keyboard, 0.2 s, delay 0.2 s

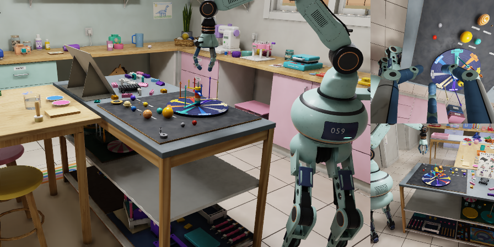R 105 300 1600, 1 100 0, -40 0 92, 42, tips 0 -29 146, 25 15 147, -25 15 146. Base. Camera 1331, 1 34 94, 100 -2 0

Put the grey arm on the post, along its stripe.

> x1 B 22 -26 0.0
